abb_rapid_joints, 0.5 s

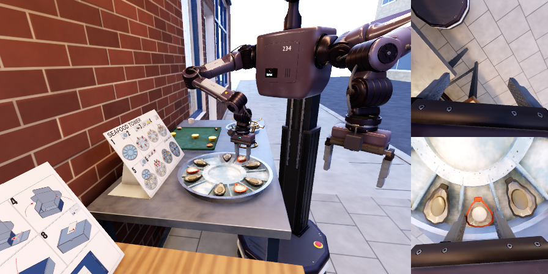R joints 73 31 -117 124 -67 -32 -10, 246 -99 44, 0 1 -100, 17 -99 -1, 50. L joints -28 111 12 117 -66 8 126, 380 389 197, 0 0 -100, 0 100 0, 110. Torso joints 786. Base. Camera 974 535 482, -59 -74 -33, -77 63 -5
T_ROB_R: MoveAbsJ [73.3,31.4,-116.7,124.4,-66.8,-31.6,-10.2], vmax, fine, tool0;
T_ROB_R: g_MoveTo 50.1;
T_ROB_L: MoveAbsJ [-28.1,110.7,11.7,117.3,-65.8,8.1,126.2], vmax, fine, tool0;
T_ROB_L: g_MoveTo 110.0;
Set_torso [785.6];
Set_base [0.0,0.0,0.0];

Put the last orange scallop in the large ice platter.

T_ROB_R: MoveAbsJ [72.6,31.1,-117.1,123.3,-65.9,-32.1,-11.2], vmax, fine, tool0;
T_ROB_R: g_MoveTo 65.1;
T_ROB_L: MoveAbsJ [-28.2,110.7,11.7,117.2,-65.8,8.2,126.1], vmax, fine, tool0;
Set_base [0.1,0.0,0.0];
